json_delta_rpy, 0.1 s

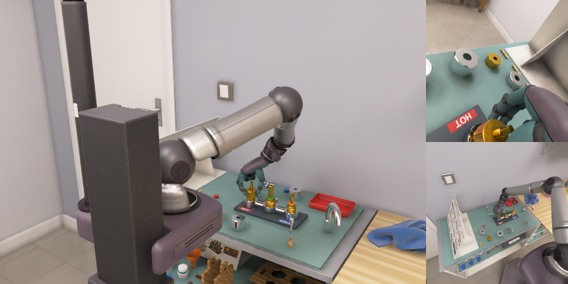R 562 63 85, 0 -1 -100, -46 89 -1, 33, tips 15 22 124, 25 70 125, 7 71 125, -9 40 59, -21 40 53. Base. Camera -607 -609 724, 77 56 -32, 58 -81 -1

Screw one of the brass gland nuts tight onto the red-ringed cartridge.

{"arm": {"position": {"x": -0.3, "y": 0.0, "z": -0.1}, "rotation": {"roll": 0.4, "pitch": 0.0, "yaw": -11.6}, "grip": 0.19}}
